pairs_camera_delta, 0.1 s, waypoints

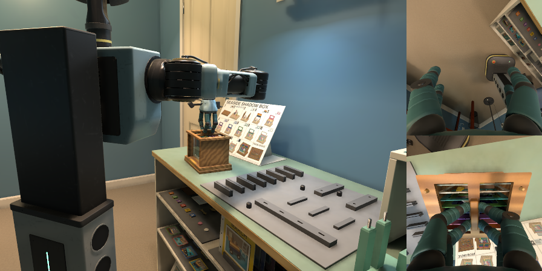R 20 -25 1144, -2 97 22, -36 -21 91, 9, tips 19 -12 130, 19 13 131, -19 13 131, -19 -12 131. L -561 -193 1169, -2 98 21, 94 9 -33, 112, tips 19 66 131, 19 -66 131, -19 -66 131, -19 66 131. Base. Camera 1203, 2 -98 -21

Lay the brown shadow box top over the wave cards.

R: position x=+0 y=+2 z=+1 rotation rx=-0.6 ry=+0.1 rz=-0.3 grip=-9 thumb thumb_x=+0 thumb_y=+9 thumb_z=-4 index index_x=+0 index_y=-16 index_z=-7 middle middle_x=+0 middle_y=-15 middle_z=-6 ring ring_x=+0 ring_y=+16 ring_z=-7 | L: position x=+0 y=+0 z=+0 rotation rx=+0.1 ry=+0.0 rz=+0.0 | base forward=+0 left=-1 turn_left=+0.0
